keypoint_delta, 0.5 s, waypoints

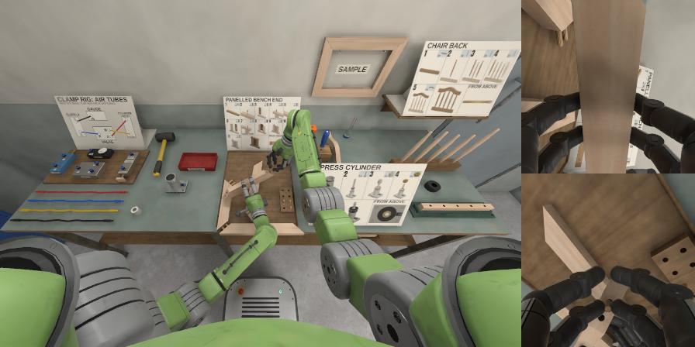R 68 638 505, -28 96 -5, 75 19 -63, 4, tips 19 -10 146, 18 10 146, -18 10 147, -18 -11 147. L -56 671 424, -30 10 95, -18 -98 5, 37, tips 19 25 146, 18 -28 146, -18 -27 146, -18 25 145. Base. Head 0 54. Camera 782, 0 81 58, 100 0 0

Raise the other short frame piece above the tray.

R501500500497499503503500498t500500500i500500500m500496498r500505498 L500500500503514499498485501t500464482i500550472m500551470r500453472 B500500500 E500500
